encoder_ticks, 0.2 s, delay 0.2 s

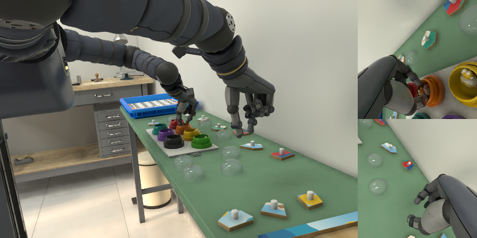R joints 107 82 -115 122 75 -47 21, 471 -310 137, 0 0 -100, 91 42 0, 12, tips 15 28 124, 15 66 125, 7 44 74, -10 41 66, -21 39 60. L joints 77 31 -98 111 42 -108 95, 490 172 53, -14 35 -93, -92 -39 0, 10, tips 16 -29 124, 16 -65 125, 7 -43 68, -10 -41 60, -22 -41 54. Torso joints 665. Base. Camera 179 -829 301, 27 94 -22, 95 -30 -8
3268,2979,739,3438,2906,1515,2281,12,15,28,124,15,66,125,7,44,74,-10,41,66,-21,39,60,2921,2397,934,3307,2522,814,3125,10,16,-29,124,16,-65,125,7,-43,68,-10,-41,60,-22,-41,54,665,0,0,2048

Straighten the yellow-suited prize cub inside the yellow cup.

3267,2978,739,3438,2905,1517,2282,13,15,28,125,15,66,125,7,44,74,-10,41,67,-21,39,60,2942,2397,920,3311,2540,819,3134,12,16,-28,124,15,-66,125,7,-43,72,-10,-41,62,-22,-41,56,666,0,0,2048
